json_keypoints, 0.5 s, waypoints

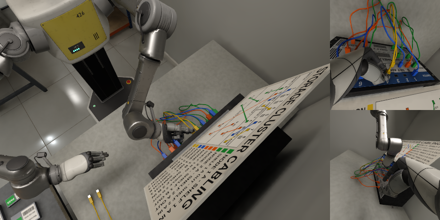R 599 -241 239, 14 50 -85, 30 80 52, 8, tips 16 34 134, 17 68 135, 7 47 80, -11 43 71. L 752 90 260, 64 76 -6, 1 7 100, 0, tips 17 -41 134, 18 -61 137, 7 -49 68, -11 -47 60. Base. Camera 828 -102 941, -29 24 -93, 65 76 -1
{"right": {"points": [582.3, -301.4, 341.3, 594.4, -252.0, 231.7, 602.6, -229.8, 246.2], "thumb": [15.8, 33.6, 134.2], "index": [16.6, 68.2, 135.4], "middle": [6.8, 46.9, 79.8], "ring": [-10.7, 43.5, 70.9]}, "left": {"points": [674.7, -1.8, 267.4, 751.8, 90.7, 270.2, 751.7, 89.2, 250.3], "thumb": [16.9, -40.6, 134.3], "index": [17.9, -61.5, 137.2], "middle": [7.3, -49.3, 67.9], "ring": [-11.1, -47.1, 60.3]}, "base": [0.0, 0.0, 0.000]}

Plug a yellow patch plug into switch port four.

{"right": {"points": [584.1, -301.0, 340.3, 596.0, -251.9, 230.6, 604.3, -229.3, 245.1], "thumb": [15.6, 33.7, 134.2], "index": [17.0, 68.8, 135.9], "middle": [6.7, 47.6, 79.9], "ring": [-10.7, 43.6, 70.3]}, "left": {"points": [674.4, -1.9, 267.0, 750.8, 91.1, 270.1, 750.9, 89.6, 250.2], "thumb": [21.9, -76.8, 116.3], "index": [26.0, -20.4, 115.1], "ring": [-11.1, -47.2, 60.4]}, "base": [0.3, 0.0, 0.000]}
